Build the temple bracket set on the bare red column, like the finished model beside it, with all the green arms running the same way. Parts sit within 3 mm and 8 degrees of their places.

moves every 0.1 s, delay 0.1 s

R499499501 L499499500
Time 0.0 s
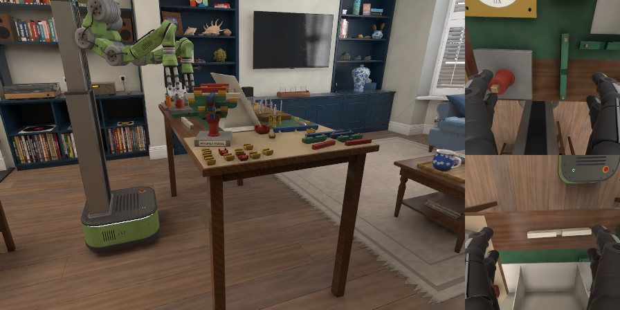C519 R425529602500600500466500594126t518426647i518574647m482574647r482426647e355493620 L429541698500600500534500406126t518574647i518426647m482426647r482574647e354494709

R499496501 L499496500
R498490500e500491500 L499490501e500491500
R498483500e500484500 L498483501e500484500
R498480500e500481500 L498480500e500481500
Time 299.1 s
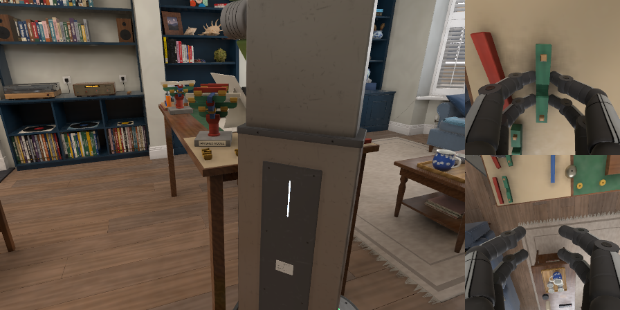C519 R635478585500600499475501597043t518471647i518530647m482529647r482471647e623435512 L588572535500600500458500591013t518514646i518485646m482485646r482515646e531505484

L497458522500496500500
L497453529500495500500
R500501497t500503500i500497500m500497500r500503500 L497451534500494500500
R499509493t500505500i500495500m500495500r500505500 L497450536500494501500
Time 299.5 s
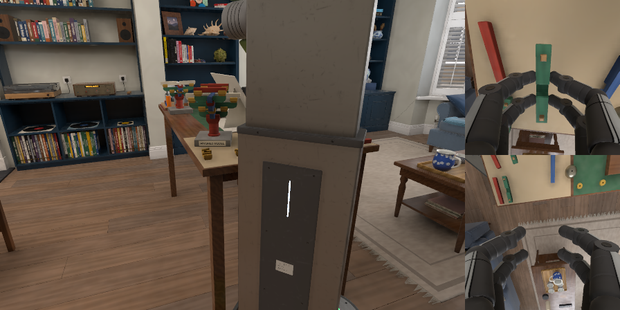C519 R635478585500600500475500597042t518471647i518529647m482529647r482471647e623435511 L587553547500600500451500587013t518514646i518485646m482485646r482515646e535499491

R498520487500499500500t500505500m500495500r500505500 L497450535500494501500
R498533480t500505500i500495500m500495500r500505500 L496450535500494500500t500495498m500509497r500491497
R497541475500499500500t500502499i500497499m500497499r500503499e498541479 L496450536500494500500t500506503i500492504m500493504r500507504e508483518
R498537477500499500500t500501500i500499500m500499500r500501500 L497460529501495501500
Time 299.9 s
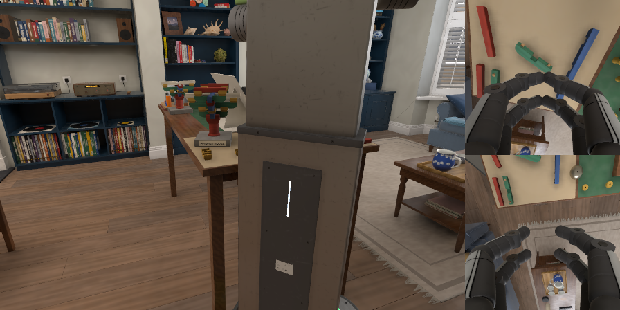C519 R634491579500600500474500596031t518477646i518524646m482523647r482477647e622450505 L586532563501600500443500582000t518508644i518494643m482493644r482507643e542489503

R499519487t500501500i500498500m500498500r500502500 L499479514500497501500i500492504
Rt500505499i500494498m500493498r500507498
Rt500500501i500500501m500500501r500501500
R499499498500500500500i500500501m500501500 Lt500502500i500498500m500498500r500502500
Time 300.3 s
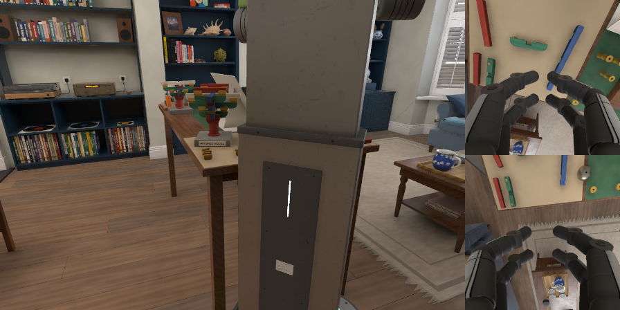C519 R634496576500600500473500596024t518480646i518520645m482519646r482481645e621455502 L586527567500600500441500581011t518513646i518487646m482487646r482513646e544486507

Rt500498501i500502501m500503501 L498507495500501500500t500507500i500493500m500492500r500508500
R500499498m500501500 L497519490500502500500t500512500i500487500m500487500r500513500
L495534484500503500500t500516500i500483500m500483500r500517500
L493545479500505500500t500518500i500481500m500481500r500519500
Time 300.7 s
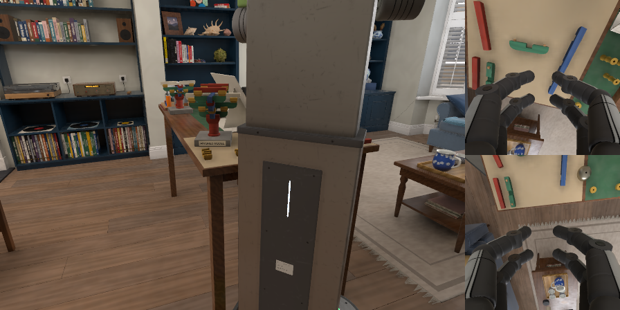C519 R633496576500600500473500596028t518478647i518522646m482522646r482478646e621455502 L585535564500600500443500582033t518525646i518476646m482476647r482524647e541491503

L492551475500506500500t500518500i500481500m500481500r500519500
L492554475501505500500t500518500i500481500m500481500r500519500
L492550477501505499500t500518500i500481500m500481500r500519500
L493543479500505499500t500518500i500481500m500481500r500519500
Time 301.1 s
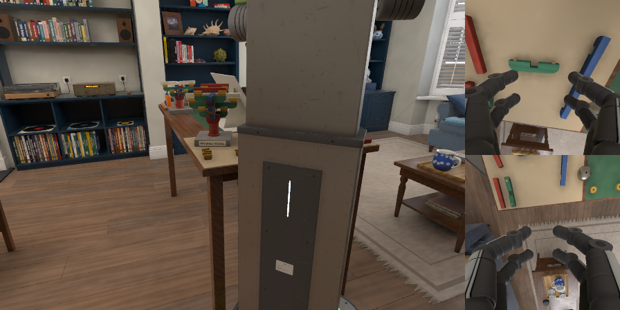C519 R633496576500600500473500596028t518478647i518522646m482522646r482478646e621455502 L581557554500600500450500587077t518547647i518454647m482454647r482546647e535503493

L495533484500503500500t500517500i500481500m500481500r500519500
L497524488500502500500t500518500i500481500m500481500r500519500
L498513493t500515500i500484499m500483499r500517499
hold
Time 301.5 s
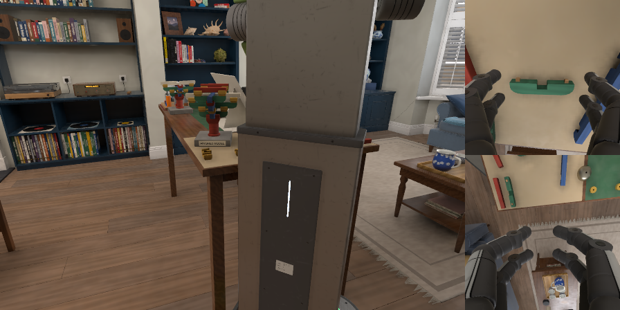C519 R634496576500600500473500596028t518478647i518522646m482522646r482478646e621455502 L579569549500600500454500589123t518569647i518431647m482431647r482569647e532506488

Lt500505500i500495500
L500499499m500499500r500501500
hold
hold
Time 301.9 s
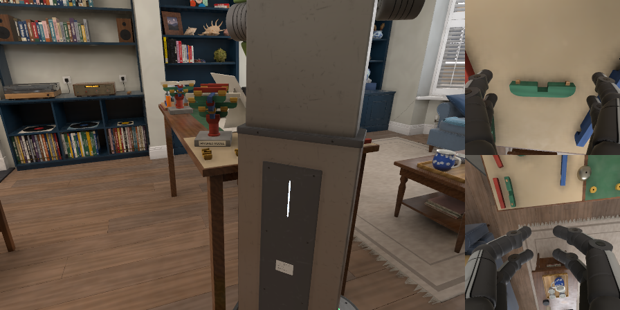C519 R633496576500600500473500596028t518478647i518522646m482522646r482478646e621455502 L579569549500600500454500589126t518574647i518426647m482426646r482574646e532506488

hold
L500499498
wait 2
L500508500
L500516500501501500500
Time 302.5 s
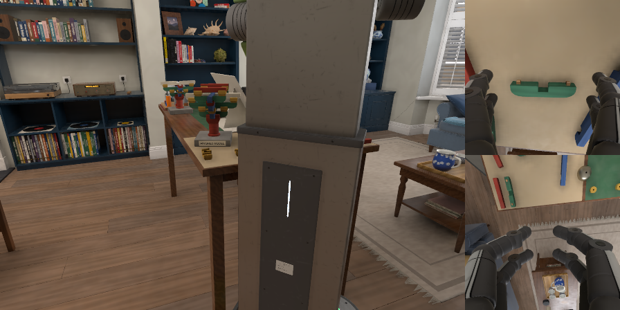C519 R633496576500600500473500596028t518478647i518522646m482522646r482478646e621455502 L579569549500600500454500589126t518574647i518426647m482426646r482574646e532507488

L500519500
L500517499
L500513499
L500509499
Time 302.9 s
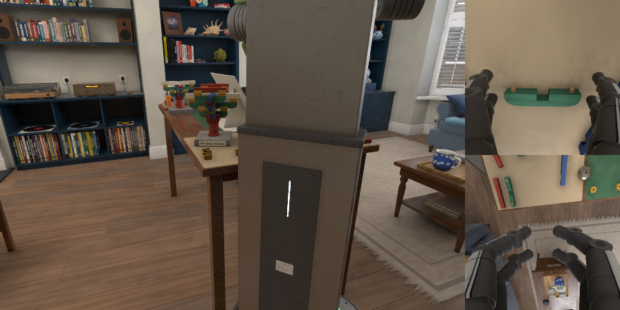C519 R634496576500600500473500596028t518478647i518522646m482522646r482478646e621455502 L579577549500600500454500589126t518574647i518426647m482426646r482574646e532508488

L500505499
hold
hold
Lt500497500i500503500m500504500r500496500
Lt500491500i500509500m500506500r500494500
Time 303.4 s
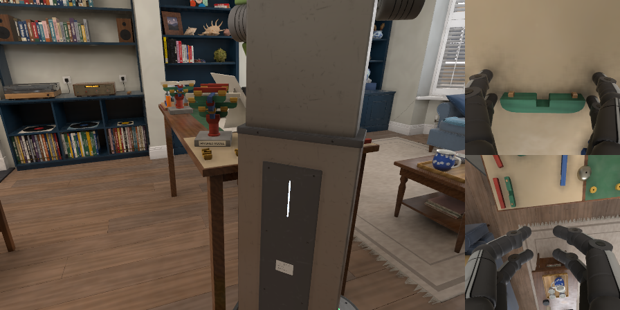C519 R633496576500600500473500596028t518478647i518522646m482522646r482478646e621455502 L580579549500600500454500589126t518574647i518426647m482427646r482573646e532509488

Lt500490500i500510500
Lt500496500i500504500m500505500r500495500
Lt500499499i500502499m500505500r500495500
Lt500500499
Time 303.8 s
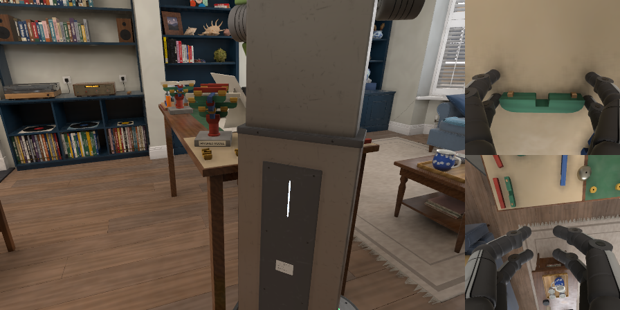C519 R633496576500600500473500596028t518478647i518522646m482522646r482478646e621455502 L580579549500600501454500589116t518566647i518435647m482433646r482567646e532509488

Lt500498499m500501500r500500501
Lt500499501i500504501m500507502r500493502
Lt500494503i500512503m500514503r500485503
Lt500491503i500516503m500519503r500480503
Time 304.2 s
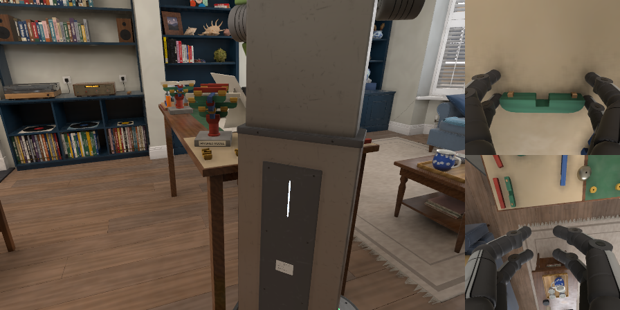C519 R633496576500600500473500596028t518478647i518522646m482522646r482478646e621455502 L580579549500600501454500589109t518564647i518439647m482434646r482566647e532509488

Lt500492502m500518503
Lt500496501r500483503
Lt500507498i500489498m500502500r500498500
L499499499i500485497
